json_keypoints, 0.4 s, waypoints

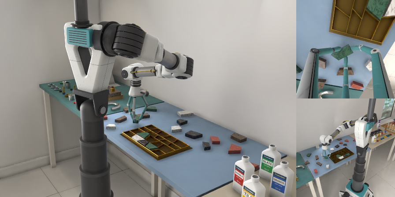R 459 126 48, 0 0 -100, -84 55 0, 36, tips 0 -24 199, 23 13 199, -20 12 199. Base. Camera -891 -990 752, 75 58 -31, 61 -79 0
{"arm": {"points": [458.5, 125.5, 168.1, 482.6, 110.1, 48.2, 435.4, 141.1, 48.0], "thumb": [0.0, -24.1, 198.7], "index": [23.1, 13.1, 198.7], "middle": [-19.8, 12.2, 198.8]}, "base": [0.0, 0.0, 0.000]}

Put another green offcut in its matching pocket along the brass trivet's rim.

{"arm": {"points": [428.6, 32.6, 190.1, 447.4, 24.9, 70.0, 408.7, 39.8, 70.2], "thumb": [0.0, -12.0, 195.5], "index": [10.0, 6.2, 194.7], "middle": [-5.8, 1.1, 193.8]}, "base": [0.0, 0.2, 0.000]}
